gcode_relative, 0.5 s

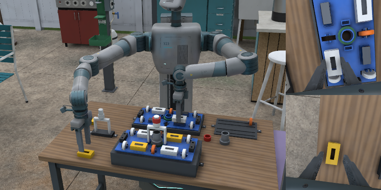R 779 -432 58, 0 0 -100, -97 23 0, 59. L 512 25 74, 0 0 -100, -98 18 0, 40. Base. Camera 2129 25 994, -89 -11 -44, -10 99 -4

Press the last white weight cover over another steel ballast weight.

T1 G91 G1 X1.9 Y0.8 Z-11.4
T2 G91 G1 X1.4 Y-1.3 Z-14.9 A2.3 B2.8 C-0.4 S29.8
